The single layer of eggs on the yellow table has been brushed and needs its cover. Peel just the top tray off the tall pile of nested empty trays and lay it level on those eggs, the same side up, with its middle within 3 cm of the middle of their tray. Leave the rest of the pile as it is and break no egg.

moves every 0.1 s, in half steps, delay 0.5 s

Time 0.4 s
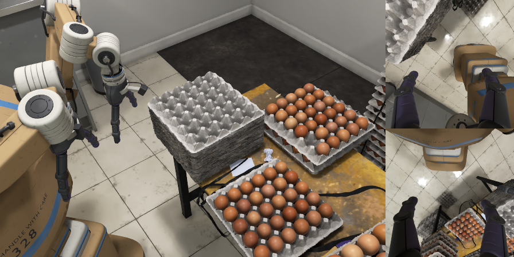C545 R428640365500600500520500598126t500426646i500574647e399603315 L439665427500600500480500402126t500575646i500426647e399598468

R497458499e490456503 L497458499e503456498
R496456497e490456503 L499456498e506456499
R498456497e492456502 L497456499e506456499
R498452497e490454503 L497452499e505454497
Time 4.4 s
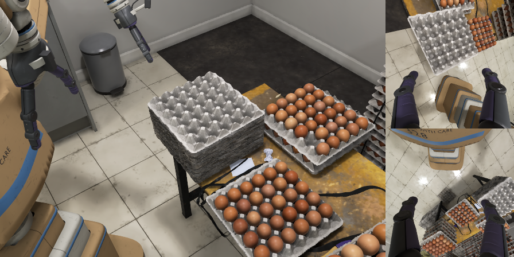C545 R429602365500600500520500598126t500426646i500574647e391562316 L457649475542587474519463409126t500575646i500426647e375599501

L535546464519520497500e566532495
L533534468520520496500e560516492
L533526473522520495500e556508490
L530518479522518495500
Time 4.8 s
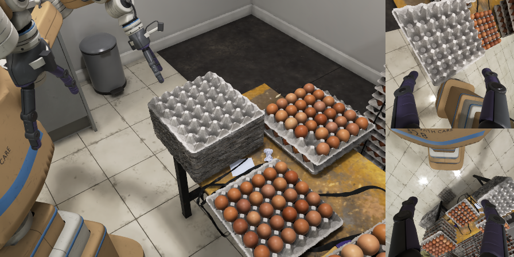C545 R429602365500600500520500598126t500426646i500574647e391562316 L464664471541587472511465407126t500575646i500426647e386614504

R496498497 L524510485522516495500
L522504490522514495500e537494489
Re502498503 L519500494519512494500e531488490
L515496498518510495500e522488490
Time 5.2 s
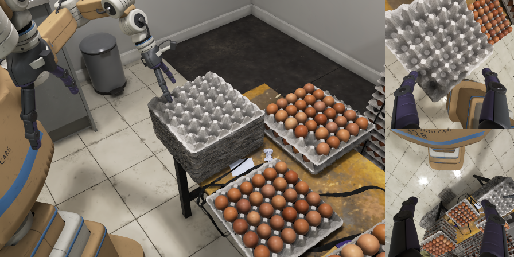C545 R429602365500600500520500598126t500426646i500574647e391562316 L473673464539590479494480402126t500575646i500426647e398618503

L509494500513506495500e516492491
L504496500508504498500e510494494
L502496499
hold
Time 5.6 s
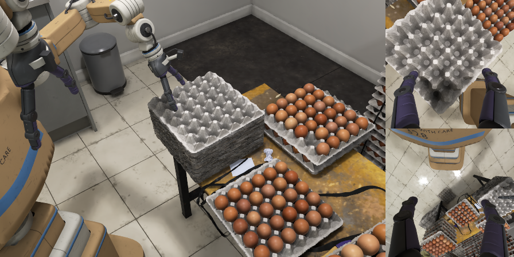C545 R429601365500600500520500598126t500426646i500574647e391561316 L477675463541591489484495401126t500575646i500426647e406617500

hold
hold
hold
L496494497
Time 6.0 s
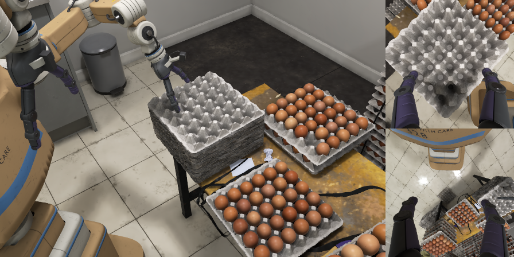C545 R429602365500600500520500598126t500426646i500574647e390561316 L479675464542591492482500402126t500575646i500426647e408616500

L495494496
hold
L496496497
L497496499
hold
L502502499t500489500i500511500
L508516498t500488500i500512500
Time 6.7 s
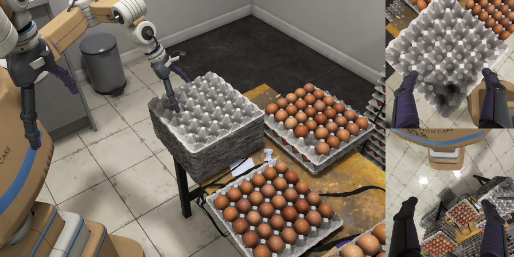C545 R429601365500600500520500598126t500426646i500574647e390561316 L478674463542591492482500402126t500575646i500426647e408616500

L511532496502500499500t500489500i500511500
L516546496t500497501i500506502
L511552496t500502500i500501500
L505552497t500501499
L500540500500502500500t500499499
L497528499t500492501i500511501
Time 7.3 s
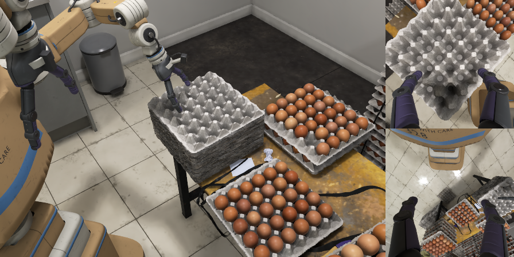C545 R429601365500600500520500598126t500426646i500574647e390561316 L480678463541591492482500402109t500563646i500438647e409616499

L497516499t500498500i500500499
Lt500493501i500509501
Lt500502499i500495499
Lt500502499
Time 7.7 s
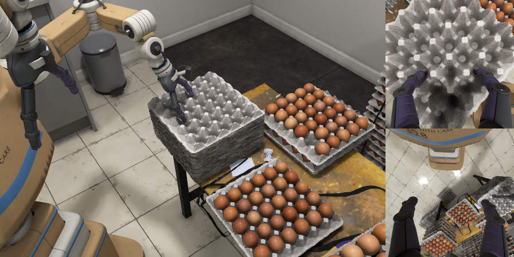C545 R429601365500600500520500598126t500426646i500574647e390561316 L482689463541591492482500402108t500563646i500439647e411618499

Lt500504499i500495499
Lt500492501i500511501
Lt500481501i500528500
Lt500493500i500504500
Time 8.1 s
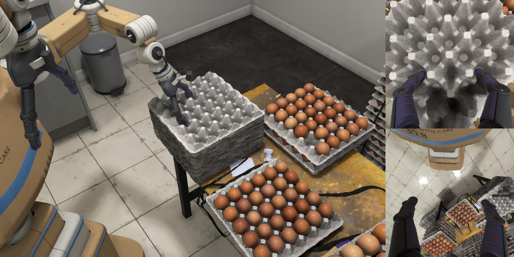C545 R429601365500600500520500598126t500426646i500574647e390561316 L482691463541591492481500402100t500559647i500443647e411619499

Lt500494501i500507501
Lt500484500i500522500
Lt500475500i500538498
Lt500475499i500539497
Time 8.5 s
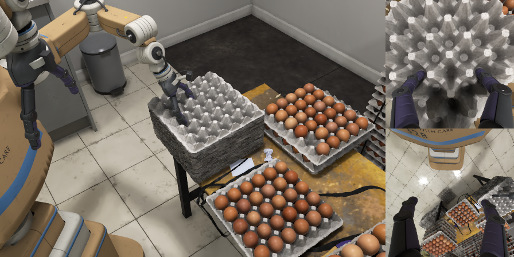C545 R429601365500600500520500598126t500426646i500574647e390561316 L482691463541591492481500402097t500558646i500444647e410619499

Lt500474499i500540496
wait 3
L499496498
L499494498
L498490497
L498484497501500497500
L496478497499500494500
L497472499498500492500
L497466499500500491500
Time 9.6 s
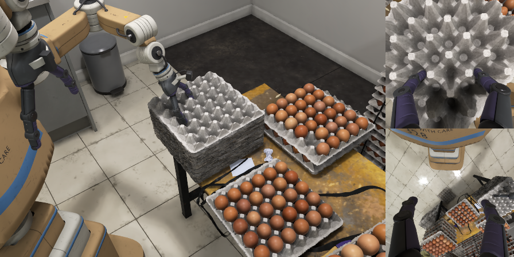C545 R429602365500600500520500598126t500426646i500574647e391561316 L482691463541591492481500402094t500556646i500445647e411619499

L497460499500500491500
L497454499
L497452499
L498462497501500502500
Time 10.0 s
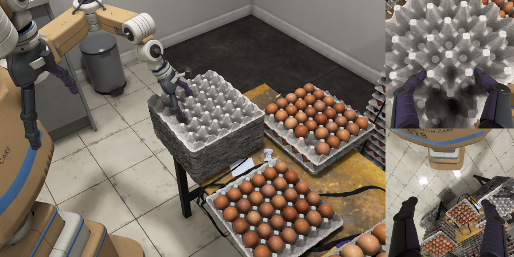C545 R429601365500600500520500598126t500426646i500574647e390561316 L482688463544589492481500402094t500556646i500445647e409618500

L498474497
L499484498
hold
hold
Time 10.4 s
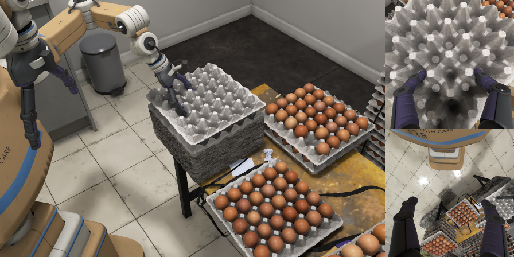C545 R429601365500600500520500598126t500426646i500574647e391561316 L482679463548588491481501402094t500556646i500445647e407617500

hold
L508498482
L518496463
L534496438
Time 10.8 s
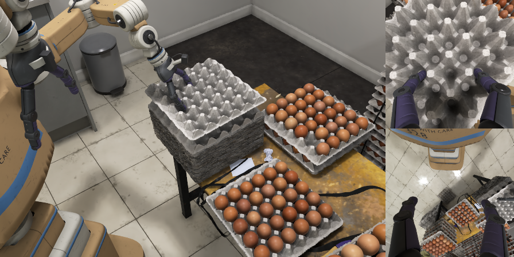C545 R429601365500600500520500598126t500426646i500574647e391561316 L482676463547588492481501402094t500556646i500445647e408617500

L546496417
L554496404499502498500e586480441
L555496401e586478432
L557494400499502498500
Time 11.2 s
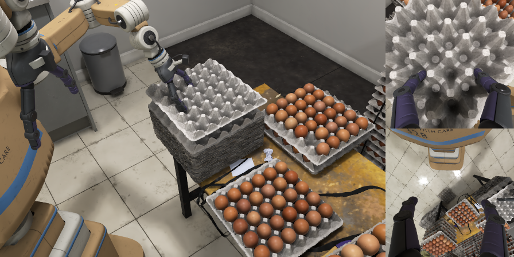C545 R429601365500600500520500598126t500426646i500574647e390561316 L484676460547588492481501402094t500556646i500445647e411616498

L557494400
L555496401499502498500
L557496400
L557494400
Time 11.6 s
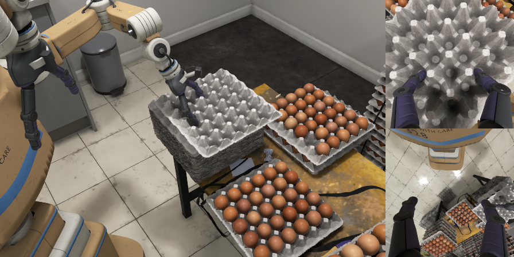C545 R429601365500600500520500598126t500426646i500574647e390561316 L497676439546588491480500402094t500556646i500445647e428612487

L556494398501502497500
L556496398
L557500400499502498500
L554512404499502498500
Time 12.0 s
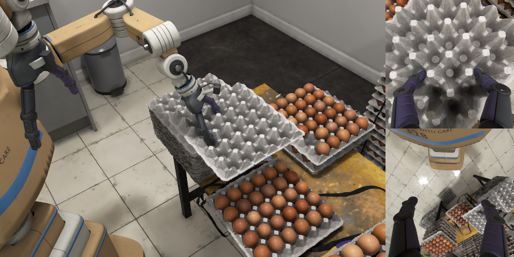C545 R429601365500600500520500598126t500426646i500574647e390561317 L509676419546588490479500402094t500556646i500445647e443610469

L551528410
L542556427501502497500
L530580447
L518598470
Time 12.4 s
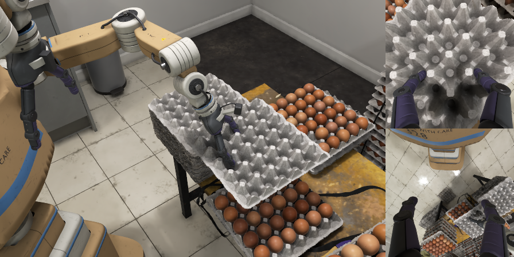C545 R429601365500600500520500598126t500426646i500574647e390561317 L520677401546588490478500402094t500556646i500445647e452610447

L507602487
L499588498
L497562502
L497532502
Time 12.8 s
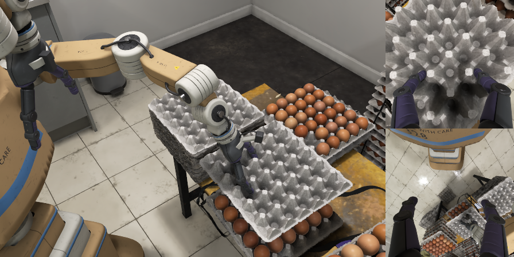C545 R429602365500600500520500598126t500426646i500574647e390561317 L529688385545589490477500403094t500556646i500445647e454616424

hold
L497498502499500498500
hold
hold
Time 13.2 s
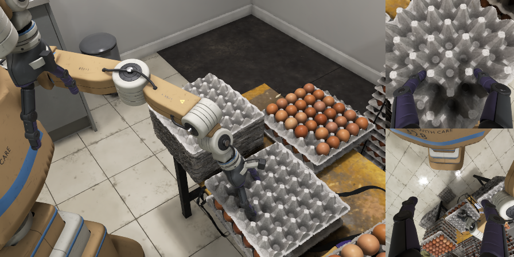C545 R429602365500600500520500598126t500426646i500574647e390561317 L530706383546588489477500403094t500556646i500445647e452628417

hold
hold
L494496501
L492496502
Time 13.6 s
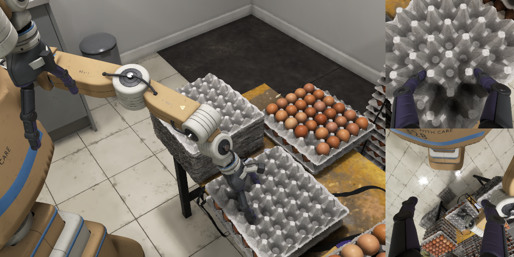C545 R429601365500600500520500598126t500426646i500574647e390561317 L530708384546588489477500403094t500556646i500445647e452629417

hold
hold
hold
L496498500
L494500501
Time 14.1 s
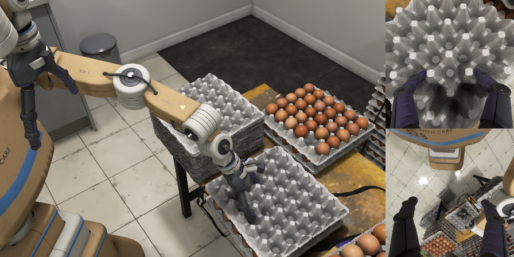C545 R429602365500600500520500598126t500426646i500574647e390561317 L530708384546588489477500403094t500556646i500445647e452629418

L494504501501500497500
L494504501
L493506499
L495506498
L495506498
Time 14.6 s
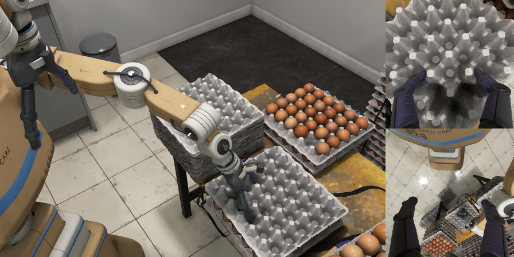C545 R429602365500600500520500598126t500426646i500574647e390561317 L530708384546588489477500403094t500556646i500445647e452629418

L496506500
L496508500
L496508500
L496506500
